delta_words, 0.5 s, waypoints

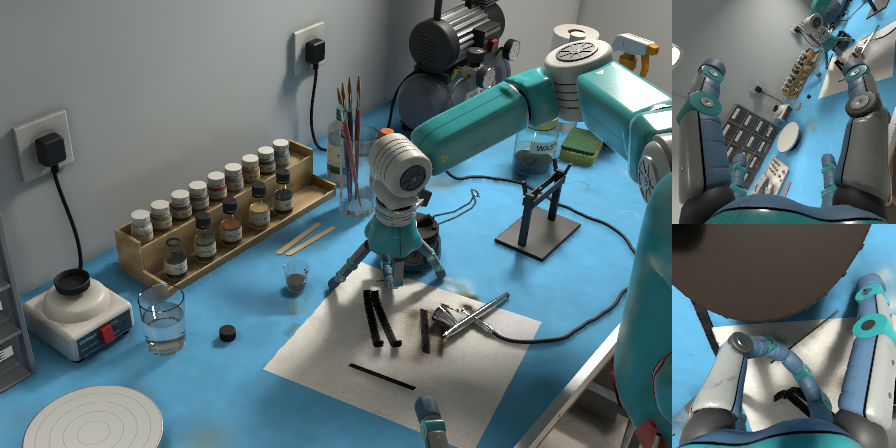R 98 780 1044, -1 99 10, 19 10 -98, 0, tips 0 -4 113, 82 0 119, 0 6 112, -87 0 116. L 66 494 408, -21 7 97, 97 10 21, 126, tips 0 73 123, 73 0 123, 0 -73 123, -73 0 123. Camera 787, 1 55 84, 100 -2 0

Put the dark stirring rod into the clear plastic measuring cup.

R up 12 open 1t500505496i500500500m500492495r500500500 L right 0
